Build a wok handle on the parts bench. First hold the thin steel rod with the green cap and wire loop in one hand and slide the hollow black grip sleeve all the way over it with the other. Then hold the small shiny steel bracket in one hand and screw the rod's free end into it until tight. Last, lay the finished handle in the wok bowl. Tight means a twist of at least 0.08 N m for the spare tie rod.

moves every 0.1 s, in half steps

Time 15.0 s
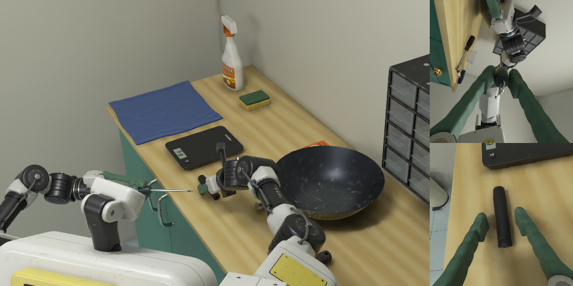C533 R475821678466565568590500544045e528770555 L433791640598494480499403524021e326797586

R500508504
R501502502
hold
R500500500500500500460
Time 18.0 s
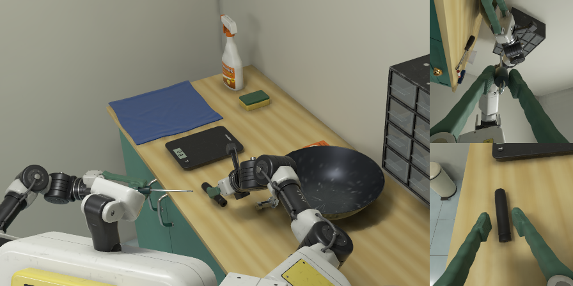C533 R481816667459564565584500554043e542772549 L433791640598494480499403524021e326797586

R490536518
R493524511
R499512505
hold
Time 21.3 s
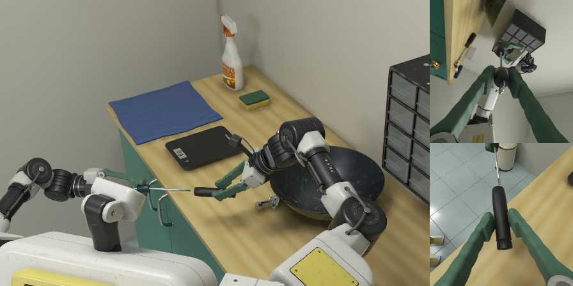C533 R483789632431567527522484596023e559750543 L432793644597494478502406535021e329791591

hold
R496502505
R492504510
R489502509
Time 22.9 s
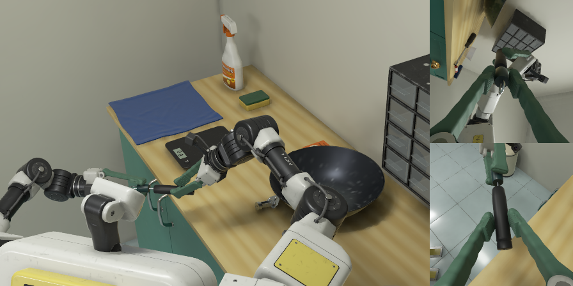C533 R453791639431567527522484596023e541750554 L432793644597494478502406535021e329791591

R475500506
R486500504
R492500502
hold
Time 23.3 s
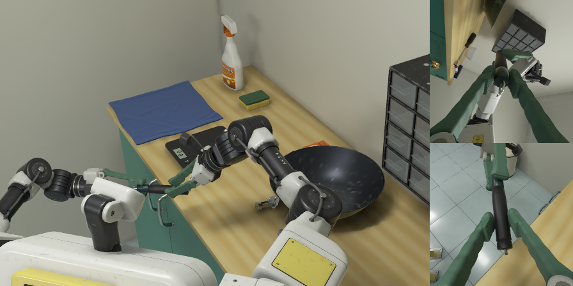C533 R450791640431567527522484596023e538750555 L432793644597494478502406535021e329791591

hold
hold
R500500500500500500518
hold
hold
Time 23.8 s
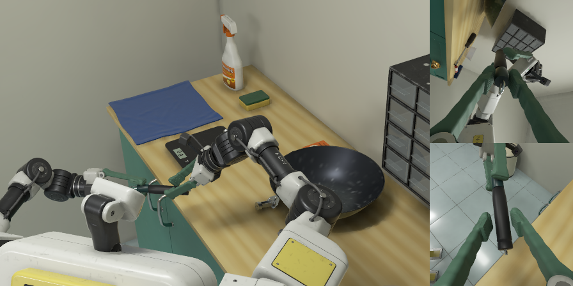C533 R450791640431567527522484596038e538750555 L432793644597494478502406535021e329791591

hold
hold
hold
R501486497
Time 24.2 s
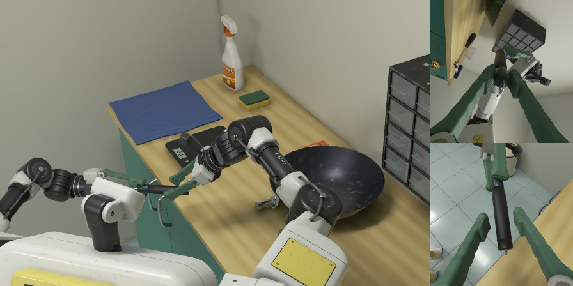C533 R450791640431567527522484596041e538750555 L432793644597494478502406535021e329791591

R505462492
R514454489504506500500
R525468492511518503500 L500496500500496500500
R533484496516526504500 L502494499500492500500
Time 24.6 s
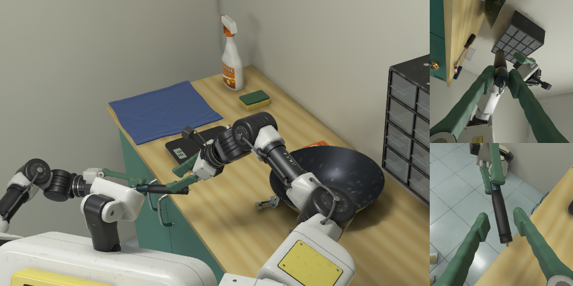C533 R454783638434565537531478593041e544749552 L432793644598494480502406535021e329792590

R534496498519530505500 L502492499500490500500
R531502500519530505500 L498490501502488499500
R529504501518528506500 L496490500502488499500
R530504503516530507500 L497490502502488499500
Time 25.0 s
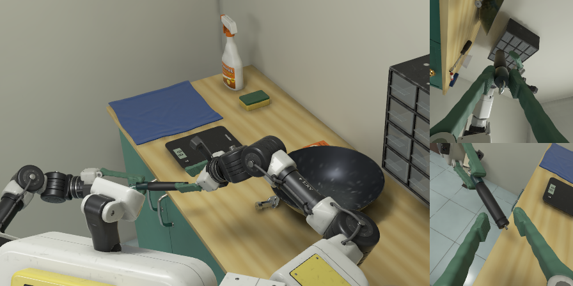C533 R462783638443556560552468579041e556760544 L431791644599495488499406534021e325798585

R532506502515532505500 L498490501502488499500
R532506502515530505500 L500490500500488500500
R532506502515530505500 L498490501500488500500
R533508503513532506500 L498490501502488499500
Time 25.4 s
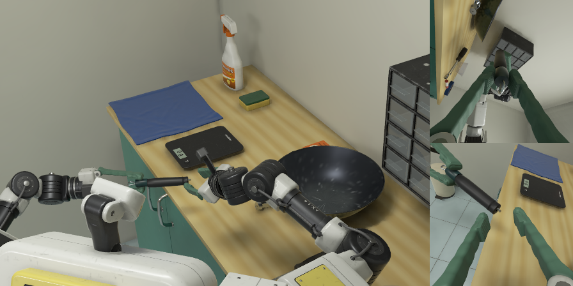C533 R469785639458546578570462561041e561768537 L431788645600495498496406533021e323803579

R531508505510534505500 L498490501502488499500
R531510505510534505500 L498490501502488499500
R532508506510532505500 L498490501502490499500
R532510506509534506500 L498492501502490499500
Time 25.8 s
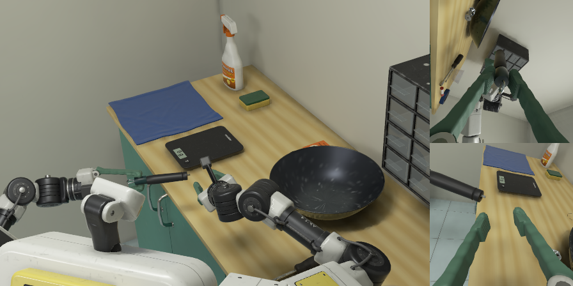C533 R476786640477539589585463538041e561775535 L431786645600495506493405531021e322807575

R530512507507534507500 L498490501502488499500
R530512507505534509500 L497490499502488499500
R530512507505534509500 L497490499502488499500
R530512507504534507500 L498490501500488500500
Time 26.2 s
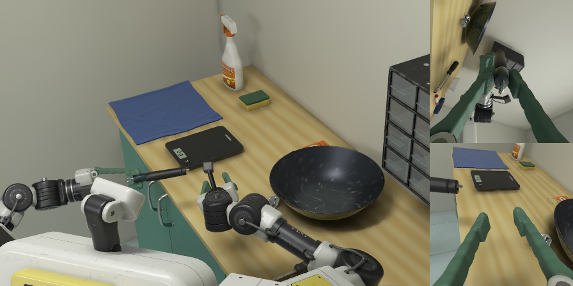C533 R483789642499534594594468513041e558780535 L430784645599495516490405530021e321811570

R530514507502534508500 L498490501500488500500
R529514508502534511500 L498490501502490499500
R530514510501534509500 L498492501502492499500
R528514511501534509500 L498496501502494499500
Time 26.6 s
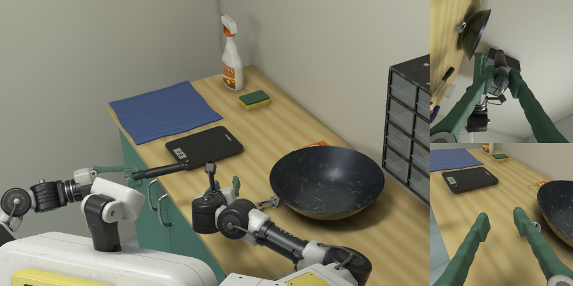C533 R490793644520535592596475488041e553781539 L430782645597494523488405528021e320813567

R527514509499534510500
R527516509497532511500 L500500500
R527518509498532513500
R525518510497534514500
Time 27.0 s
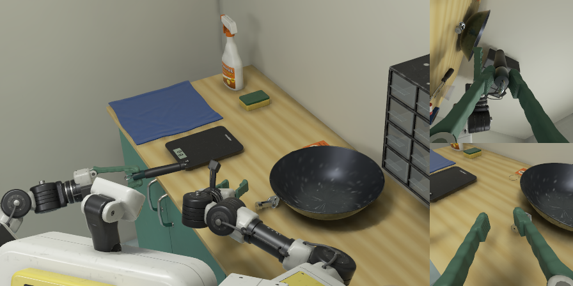C533 R495796646537538585593482468041e545784543 L430782645597494523488405528021e320814566

R525516510496534512500
R523518511496532512500
R523518511495530515500
R523520511493530516500
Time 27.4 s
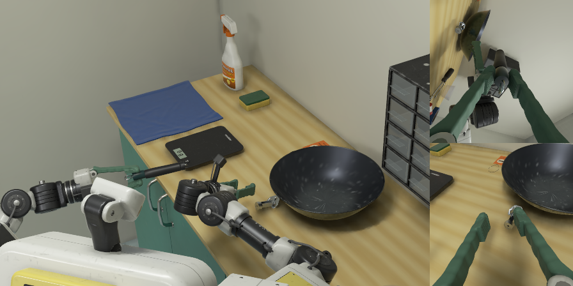C533 R501800649553548570582491444041e534787546 L430782645597494523488405528021e320814566

R522520513495530515500
R520518514495530515500
R520518514493530516500
R522518513492530517500
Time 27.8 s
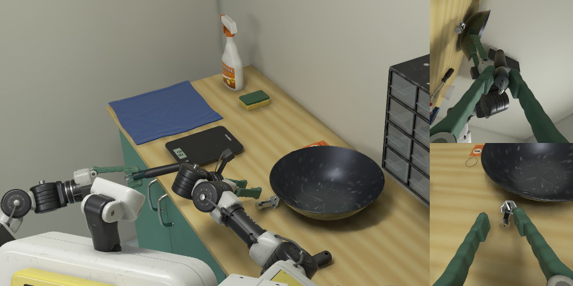C533 R506805652561558554568497426041e524787550 L430782645597494523488405528021e320814566

R520518514492528517500
R517520513493528516500
R517522513493528516500
R517518513493524516500
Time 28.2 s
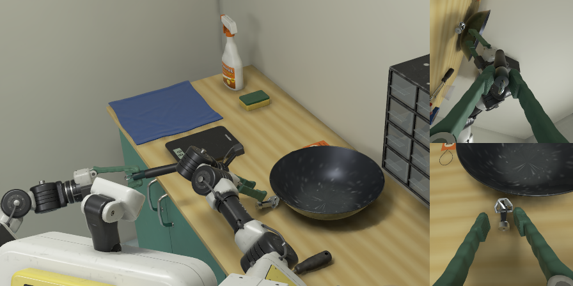C533 R510810655563569536550499413041e513782554 L430782645597494523488405528021e320814566

R513514511495520515500
R506510506496514509500
R502502503
hold
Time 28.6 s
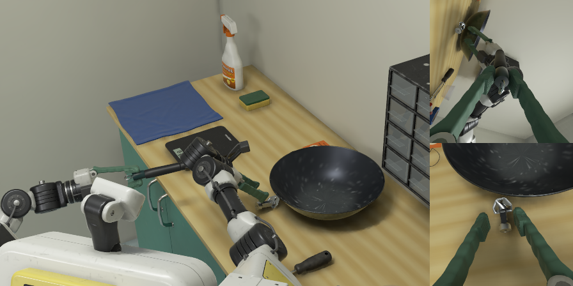C533 R512811656561574528543499409041e507777557 L430782645597494523488405528021e320814566

hold
hold
R508518502
R516534504501500502500
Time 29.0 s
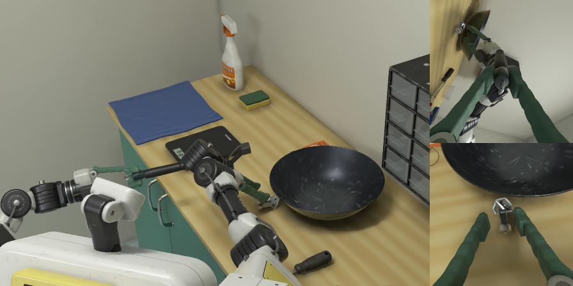C533 R513814656561574529543500410041e507778557 L430782645597494523488405528021e320814566

R519540505
R519538507
R513530506
R507520503
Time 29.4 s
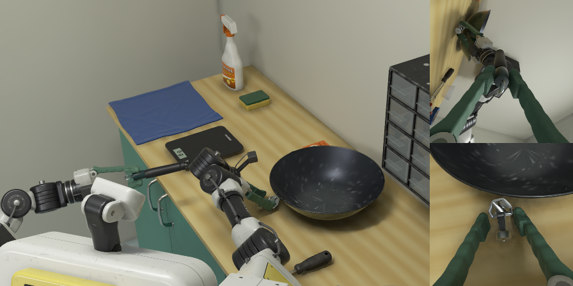C533 R516821658561574529543500410041e508780556 L430782645597494523488405528021e320814566

R503510501
hold
R500500500
R500500500500500500460
hold
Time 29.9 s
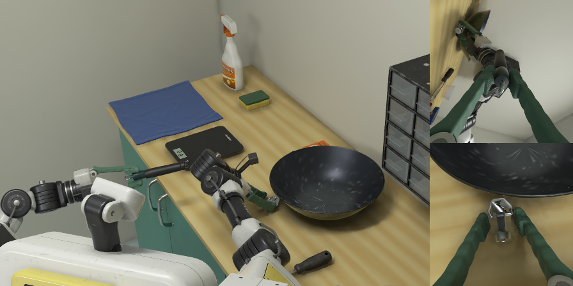C533 R517822658561574529543500410040e508780556 L430782645597494523488405528021e320814566

hold
hold
hold
hold
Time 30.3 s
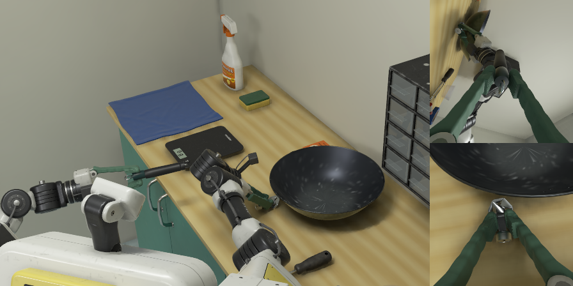C533 R517822658561574529543500410012e508780556 L430782645597494523488405528021e320814566

hold
hold
R484480493 L506496494497498499500
R467456485 L511492491
R457434479 L515488486497498499500
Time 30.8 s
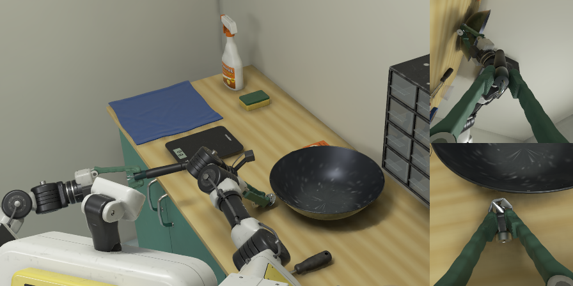C533 R513817656561574530543501410012e508780556 L431781644597494524487405529021e321815566

R453420477 L517486482497496499500
R459412478503502501500 L519486481496496498500
R471412480508504502500 L519488481496496498500
R488432484519508505500 L520488483
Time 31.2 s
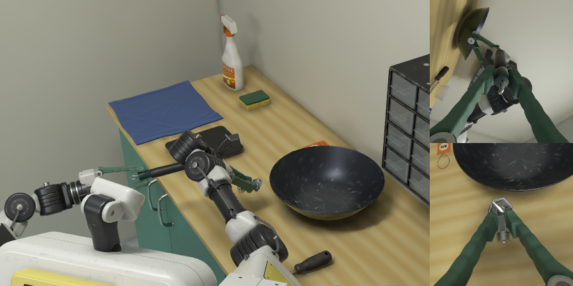C533 R504799651560573532542504410012e507777557 L435778640596494527486406531021e323817564

R500456484527512507500 L522486482497496499500
R503470486531514509500 L522486482496496498500
R502472487531512509500e543508490 L520488483496496498500
R500474488531510509500 L519488481496498498500
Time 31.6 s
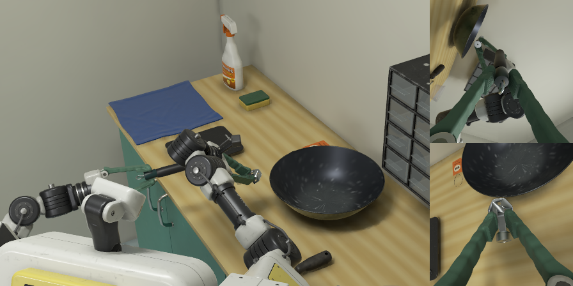C533 R504790648559569543533528410012e516780555 L440776637595494530484407533021e326819563

R498474489533510508500 L519486481496498498500
R496476493533510508500 L517488485
R494476494533508508500 L513492490499498498500
R495476496534506510500 L506496494
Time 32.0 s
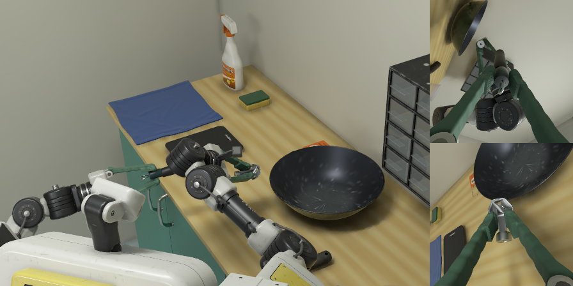C533 R503785646558559556525552419012e525780553 L444773633595494532482408535021e329821563

R493478497534504510500
R491480496533504508500
R487480498533504508500
R488480500534504510500
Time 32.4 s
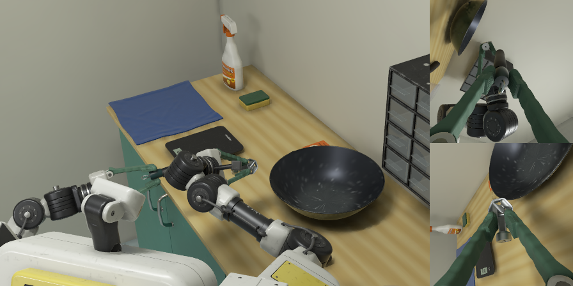C533 R501780646557546568518574435012e533776551 L444773633594493532482408535021e329821563

R487480501533502508500
R485482502533500508500
R485484502533500508500
R483484503533500508500
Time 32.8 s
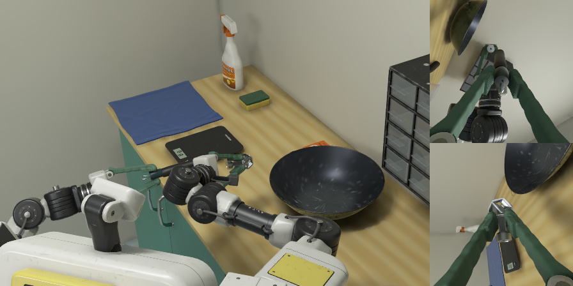C533 R498776646555530578512589457012e539767552 L444773633594493532482408535021e329821563

R483484506535500507500
R481484507535498507500
R480486505532498506500
R474486504532498506500
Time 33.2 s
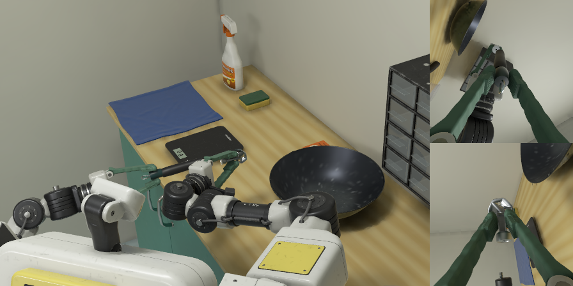C533 R494773647553511584508598482012e538752555 L444773633594493532482408535021e329821563

R471488502532498506500
R467492497519498505500
R469498491
R482500494
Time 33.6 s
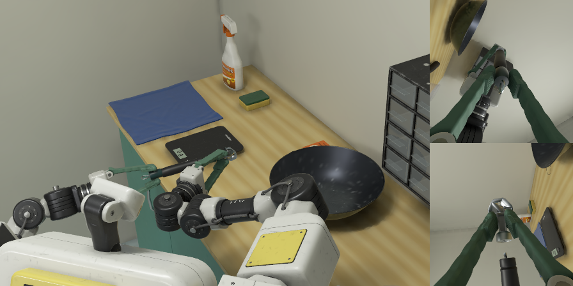C533 R487771646552499586505600498012e530744558 L444773633594493532482408535021e329821563

hold
R500500500
L500500500
L503500501
L507500503498502501500
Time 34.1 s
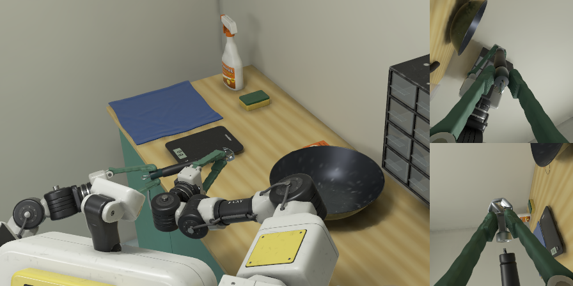C533 R487771646552500586505600498012e530744558 L444773633594493532482408535021e329821563

L510500505499502503500
L510500505501502502500
L507498503
L504498502
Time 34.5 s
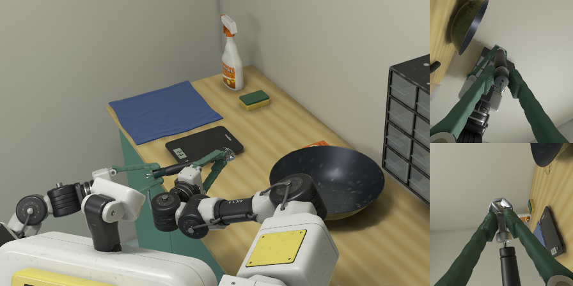C533 R487771646552500585505600498012e530744558 L446773634595494531483408535021e330820565

L504500502
L505500501
L505500501
L504500500
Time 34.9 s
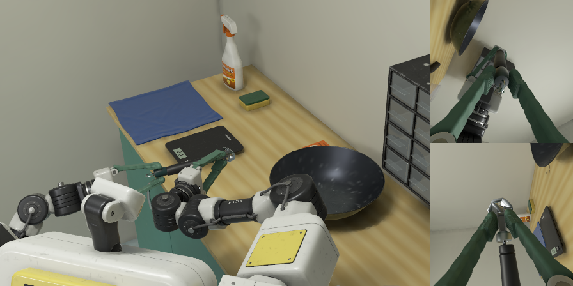C533 R487771646552500585505600498012e530744558 L447773635595494531483408535021e331820566

hold
hold
L502500499538498512500
L502500499574498525500
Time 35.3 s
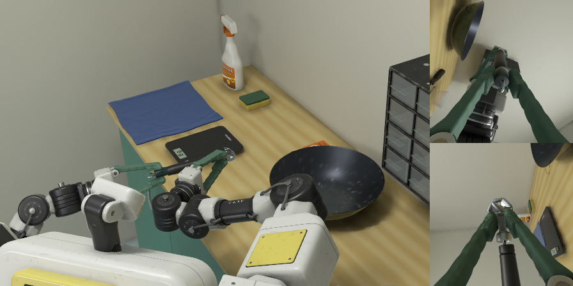C533 R487771646552500586505600498012e530744558 L447773634595494531489402515021e331820566

L500500500585498528500
L501500502585498528500
L501498502586496529500
L502498499586496529500
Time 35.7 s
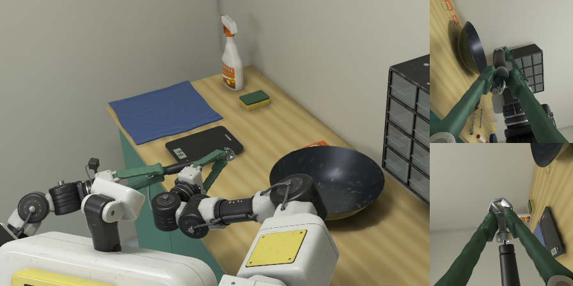C533 R487771646552500585505600497012e530744558 L447773635595495529510413451021e326816568

L502500499586496529500
L500500500586496529500
L501500502588496528500
L501500502588496528500
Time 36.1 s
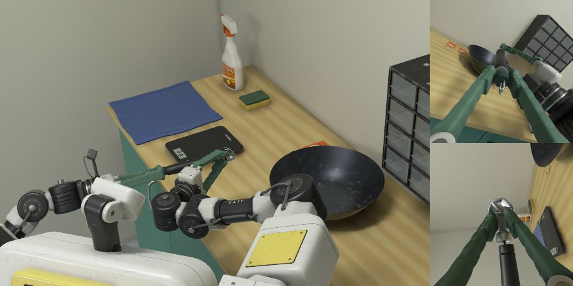C533 R487771646552500586505600497012e530744558 L447773635596496529526466409021e321811570

L500500500586496529500
L502498499586496529500
L502498499586496529500
L502500499586496529500
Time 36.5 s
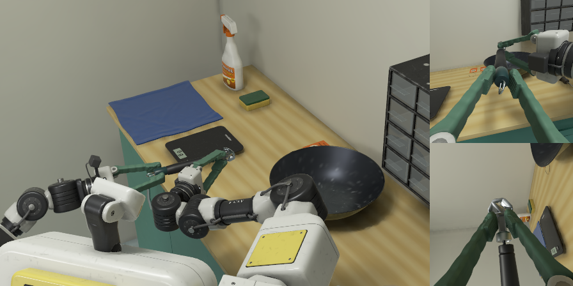C533 R487771646552500586505600498012e530744558 L447773634595499530529535411021e317807572

L501500502585498528500
L501500502585498528500
L502500499588496528500e484478508
L502500499588496528500
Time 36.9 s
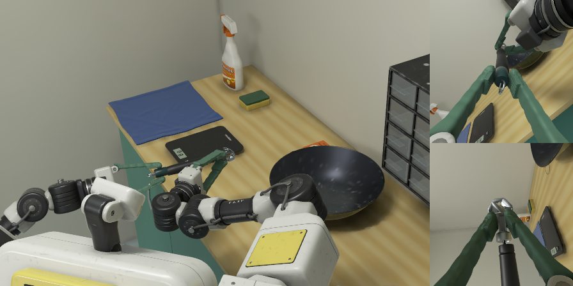C533 R487771646552500586505600497012e530744558 L447773635595499532516588455021e314803573

L502500499586498529500
L502500499586498529500
L502500499586496529500
L502500499586498529500
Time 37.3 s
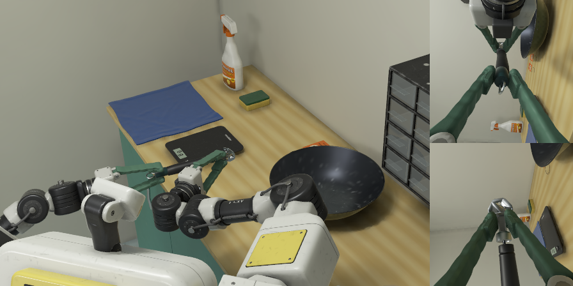C533 R487771646552500586505600497012e530744558 L447773634594498533495598519021e311800574

L502502499586498529500
L500502500585498528500
L501502502585496528500
L501500502588496528500
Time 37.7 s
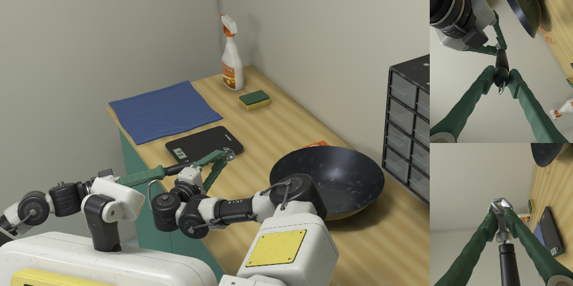C533 R487771646552499586505600498012e530744558 L447773634594497533476562575021e309798574

L501500502588496528500
L501500502586496529500
L500500500586496529500
R499500498 L500502500586496529500
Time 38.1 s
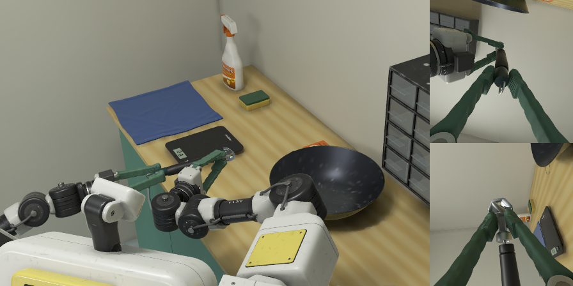C533 R487771646552499586505600498012e530744558 L447773634594495533467496594021e308795575

L501502502587496527500
L501500502588496528500
L501500502586496529500
L500500500579496526500
